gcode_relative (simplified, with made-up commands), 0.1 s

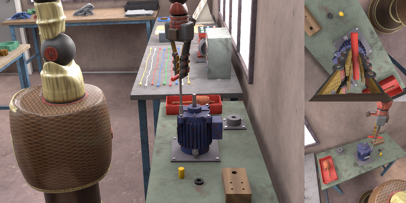R 461 -182 352, 0 0 -100, -71 70 0, 13. Base. Camera 153 -1464 796, 14 91 -39, 98 -18 -5

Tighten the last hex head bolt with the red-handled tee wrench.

G91 G1 X-0.8 Y0.4 Z0.0 A0.0 B0.0 C11.7 S0.0
